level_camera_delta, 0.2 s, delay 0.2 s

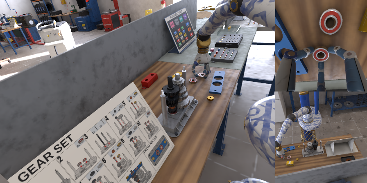R 317 540 931, 1 100 1, -33 0 95, 46, tips 0 -31 147, 26 15 147, -28 16 146. Base. Camera 555, -9 54 84, 99 17 0

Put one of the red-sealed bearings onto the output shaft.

R500500500500500500486t500507498i491495497m509495498
